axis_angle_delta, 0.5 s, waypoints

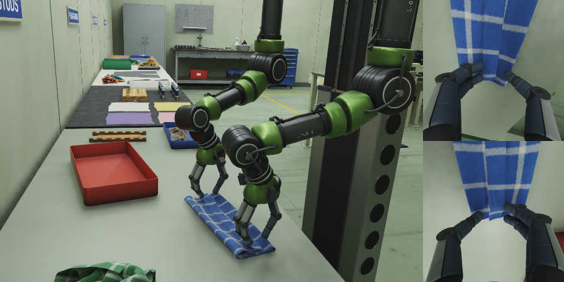R 323 -135 856, 5 0 -100, 100 -1 5, 35, tips 0 -26 146, 12 26 147, -12 25 146. L 333 134 855, 5 0 -100, -100 1 -5, 34, tips 0 26 146, 12 -25 147, -12 -25 147. Base. Camera 814 765 1316, -46 -84 -29, -88 47 4

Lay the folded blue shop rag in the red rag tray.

right position: -5.1 0.1 0.6; rotation: 0.22 -0.98 0.00 2.4; gripper: 3.4; thumb: 0.0 0.0 0.0; index: 0.0 -0.1 0.0; middle: 0.0 0.1 0.0
left position: -4.9 0.0 0.7; rotation: 0.07 -1.00 -0.01 2.7; gripper: 3.5; thumb: 0.0 0.0 0.0; index: 0.0 -0.1 0.0; middle: 0.0 0.0 0.0
base: 0.0 0.0 0.0
